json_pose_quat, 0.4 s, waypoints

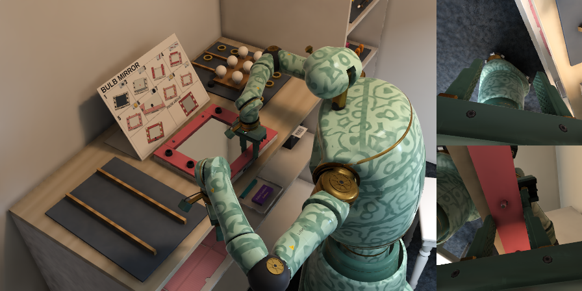R 424 -104 819, -1 1 -100, 92 -39 -1, 39. L 425 315 929, 1 0 -100, 49 -87 1, 72. Base. Camera 141 1133 2029, 22 -70 -68, -96 -26 -5
{"right": {"position": [0.424, -0.104, 0.819], "rotation": [0.006, -0.835, -0.551, 0.003], "gripper": 0.039}, "left": {"position": [0.425, 0.315, 0.929], "rotation": [0.004, 0.967, 0.253, 0.006], "gripper": 0.072}, "base": [0.000, 0.000, 0.000]}

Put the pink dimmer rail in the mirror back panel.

{"right": {"position": [0.423, -0.105, 0.817], "gripper": 0.054}}
